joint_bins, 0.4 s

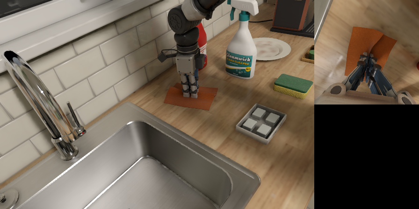R joints 3 76 50 0 54 -25, 667 -27 20, 0 0 -100, 38 -93 0, 3. Torso joints 216. Camera 264 439 489, 61 -47 -63, -70 -70 -16

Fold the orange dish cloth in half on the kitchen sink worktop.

130 109 135 128 140 126 11 128
